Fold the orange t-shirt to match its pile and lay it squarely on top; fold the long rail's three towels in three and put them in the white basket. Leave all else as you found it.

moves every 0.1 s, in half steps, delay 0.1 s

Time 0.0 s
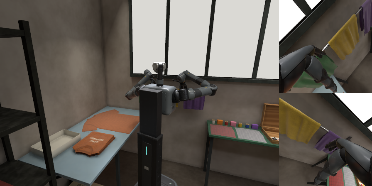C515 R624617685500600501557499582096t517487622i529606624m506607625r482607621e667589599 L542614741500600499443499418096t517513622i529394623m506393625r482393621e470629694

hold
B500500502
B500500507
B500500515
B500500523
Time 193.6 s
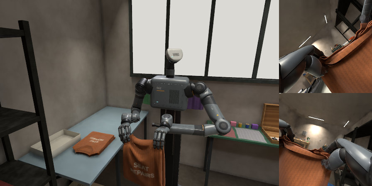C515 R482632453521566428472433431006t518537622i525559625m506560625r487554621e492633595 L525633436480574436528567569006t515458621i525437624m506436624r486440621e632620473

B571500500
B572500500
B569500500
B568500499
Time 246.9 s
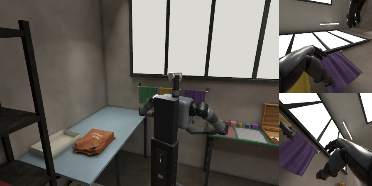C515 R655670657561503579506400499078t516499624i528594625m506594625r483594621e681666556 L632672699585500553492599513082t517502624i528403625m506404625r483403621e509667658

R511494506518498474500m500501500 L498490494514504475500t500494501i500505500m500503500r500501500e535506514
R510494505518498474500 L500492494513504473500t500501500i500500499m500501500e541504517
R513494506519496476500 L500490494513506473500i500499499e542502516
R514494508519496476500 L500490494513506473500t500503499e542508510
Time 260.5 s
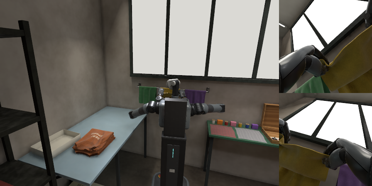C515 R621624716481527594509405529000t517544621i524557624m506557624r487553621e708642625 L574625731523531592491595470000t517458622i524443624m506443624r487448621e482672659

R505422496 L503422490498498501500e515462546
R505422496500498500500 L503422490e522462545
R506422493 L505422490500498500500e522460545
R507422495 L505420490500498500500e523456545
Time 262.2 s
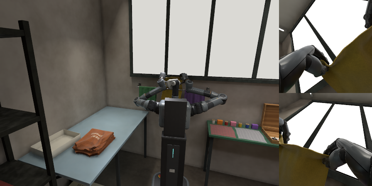C515 R623577714478529593508405531000t517544621i524557624m506557624r487553621e707619623 L576578727520532593491595469000t517458622i524443624m506443624r487448621e496645682

hold
hold
hold
R499486498 L500484496500498500500
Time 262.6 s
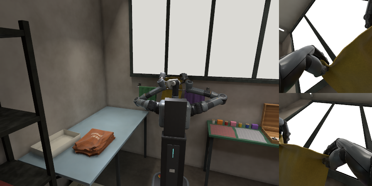C515 R623577714478528593508405531000t517544621i524557624m506557624r487553621e707620623 L576578727520532593491595469000t517458622i524443624m506443624r487448621e496645682

R500470496 L500468494
R499454492 L499456492
R498442490498500501500 L498444490
R498432490e491468504 L498434488
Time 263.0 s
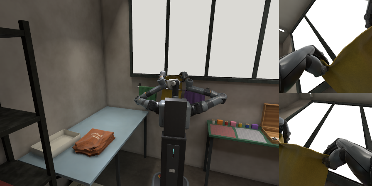C515 R623572714478529593508405531000t517544621i524557624m506557624r487553621e706617624 L576572726519533593492595469000t517458622i524443624m506443624r487448621e498640684

R500428489e488464502 L497428486
R500426489500498500500 L499426485498498501500
R499426487 L499424485
R500426489 L499424485e522438500
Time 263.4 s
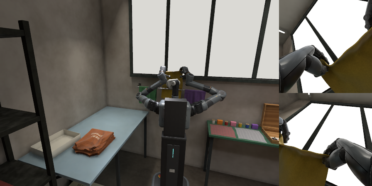C515 R623554711477530593508406532000t517544621i524557624m506557624r487553621e703609626 L576555723518534592491594467000t517458622i524443624m506443624r487448621e505626687

R498426490 L499426485
R498424488 L497426486
R498424488500498500500 L498426488499498498500
R500426489e476464509 L498426488
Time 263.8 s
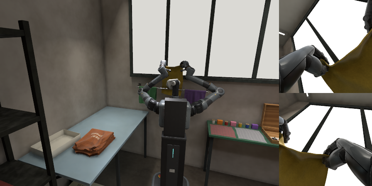C515 R622540709477530593508406532000t517544621i524557624m506557624r487553621e700604629 L575540721518534592491594467000t517458622i524443624m506443624r487448621e509616687

R500426489501500502500e475464507 L499426485
R500426489501500502500 L499424485
R498426490 L497426486
R498432490 L498434488
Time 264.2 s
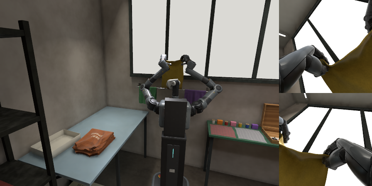C515 R622523707476530592508406533000t517544621i524557624m506557624r487553621e694596632 L575524718517535592492594466000t517458622i524443624m506443624r487448621e515603684

R499440492500500500500 L498442490
R500452494 L499452492502498499500
R500466494 L502464493
R501482497 L500480496
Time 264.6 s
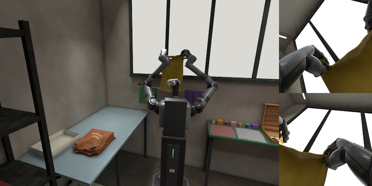C515 R622509705476531592508406534000t517544621i524557624m506557624r487553621e686588634 L575510716516534593493594466000t517458622i524443624m506443624r487448621e521593680

R500494500 L499494498500500500500
hold
hold
hold
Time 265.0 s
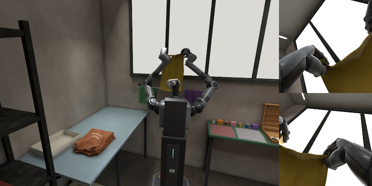C515 R622508705476531592508406533000t517544621i524557624m506557624r487553621e686588634 L575508716516534592493594466000t517458622i524443624m506443624r487448621e522592680

L500500500
hold
hold
R500500500500498500500
